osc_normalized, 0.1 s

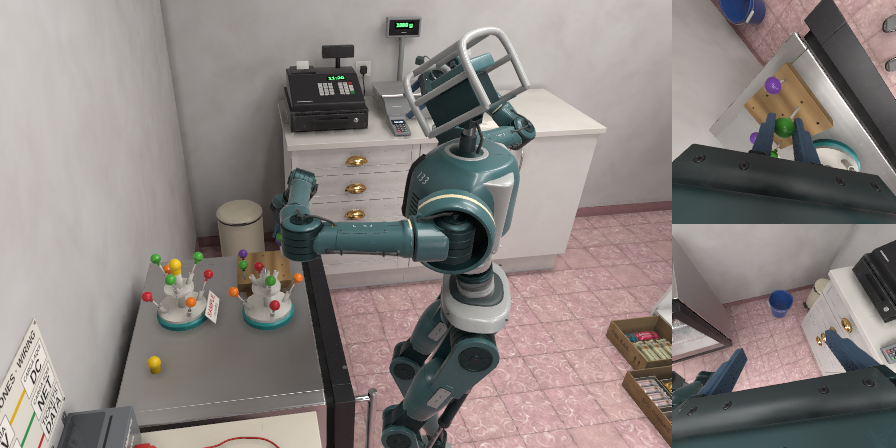R 202 -577 348, 66 -9 -75, 18 -94 27, 110. L 503 -20 121, 35 -9 -93, -77 54 -34, 24. Base. Camera 111 1180 943, 16 -84 -53, -98 -20 1

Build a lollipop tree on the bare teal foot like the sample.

[0.000, 0.000, 0.000, 0.000, 0.000, 0.000, -1.00, 0.010, 0.026, 0.023, 0.001, 0.021, 0.014, 0.68, 0.000, 0.000, 0.000]
